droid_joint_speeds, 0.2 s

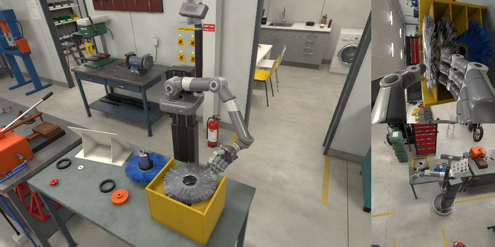R joints -77 70 -19 72 -87 91 -70, 557 449 239, 82 -54 -21, -17 12 -98, 31, tips 0 -28 176, 30 26 178, 0 26 178, -30 26 178. Torso joints 964. Base. Camera 1520 724 1192, -76 -34 -55, -38 93 -4

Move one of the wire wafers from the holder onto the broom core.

[0.10, 0.01, -0.02, 0.03, -0.02, -0.13, 0.08, 0.79, 0.000, 0.000, 0.000, 0.000, 0.000, 0.000, 0.000, 0.000, 0.000, 0.000, 0.000, 0.000, 0.000, 0.000, 0.000, 0.00]
